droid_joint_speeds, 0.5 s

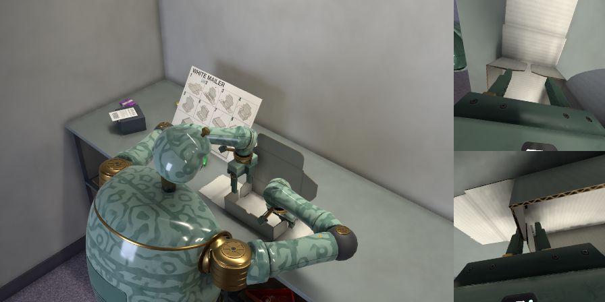R joints 95 32 -96 112 87 -95 111, 529 -101 852, 39 1 -92, -4 100 0, 24. L joints 93 27 -79 94 125 -123 17, 522 114 902, -2 1 -100, 100 -1 -2, 69. Torso joints 239. Base. Camera -472 -782 2053, 57 56 -60, 70 -72 -1

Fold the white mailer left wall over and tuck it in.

[-0.01, 0.00, 0.00, 0.00, -0.01, 0.00, 0.00, 0.98, 0.00, 0.00, 0.00, 0.00, 0.00, 0.00, 0.00, 0.37, 0.000, 0.000, 0.000, 0.000]
